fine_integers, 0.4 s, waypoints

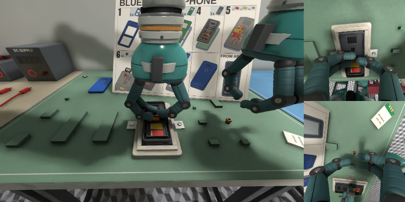R 421 -100 59, 0 0 -100, -87 -50 0, 12, tips 0 -15 129, 12 14 130, -12 14 131. L 366 66 25, -1 0 -100, 18 -98 -1, 4, tips 0 12 130, 12 -5 129, -12 -13 132. Base. Head 17 34. Camera 192 25 188, 79 24 -56, 29 -96 0
42129,-9972,5942,-27133,15763,39,1245,0,-1521,12922,1152,1424,13020,-1151,1444,13072,36567,6625,2535,-31239,-2790,110,450,0,1221,12969,1152,-545,12923,-1151,-1331,13236,0,0,0,2909,5993

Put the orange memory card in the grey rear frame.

42082,-9892,5990,-27133,15763,40,1276,0,-1568,12937,1152,1384,13040,-1151,1434,13079,36567,6632,2532,-31275,-2596,100,676,0,1422,12971,1151,-717,12919,-1151,-1530,13244,2,-6,4,2905,5993
